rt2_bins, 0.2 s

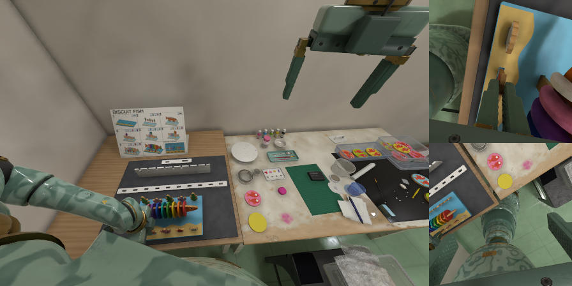R 398 -105 594, 0 0 -100, 0 -100 0, 110. L 179 307 79, 4 1 -100, 94 34 3, 7. Base. Camera 105 21 722, 67 18 -71, 26 -96 0

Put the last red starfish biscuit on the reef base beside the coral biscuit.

0 128 128 128 128 128 128 0 128 128 124 128 128 128 238 128 128 128
